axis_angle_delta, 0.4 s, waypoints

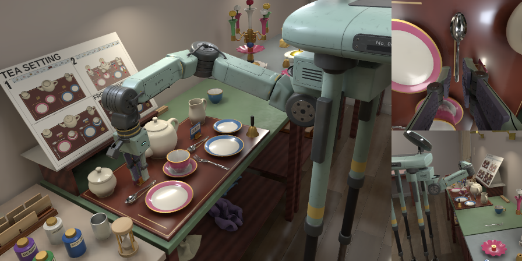R 496 448 74, 2 -8 -100, 98 22 1, 16. Base. Camera -219 843 643, 66 -57 -49, -69 -72 -9

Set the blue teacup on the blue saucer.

position: 0.5 -7.8 5.4; rotation: 0.56 0.30 0.77 0.6; gripper: 5.6
base: 0.0 0.0 0.0
